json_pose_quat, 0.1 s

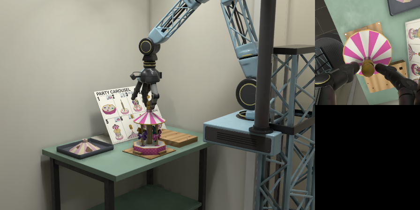R 572 91 243, 1 0 -100, 92 -39 1, 33, tips 0 -29 175, 30 122 160, 0 27 178, -30 123 159. Camera -665 1568 618, 61 -76 -19, -78 -63 1
{"arm": {"position": [0.572, 0.091, 0.243], "rotation": [0.005, 0.833, 0.553, 0.003], "gripper": 0.033, "thumb": [0.000, -0.029, 0.175], "index": [0.030, 0.122, 0.160], "middle": [0.000, 0.027, 0.178], "ring": [-0.030, 0.123, 0.159]}}

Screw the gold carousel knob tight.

{"arm": {"position": [0.572, 0.092, 0.242], "rotation": [0.004, 0.715, 0.699, 0.001], "index": [0.030, 0.126, 0.156], "ring": [-0.030, 0.125, 0.156]}}
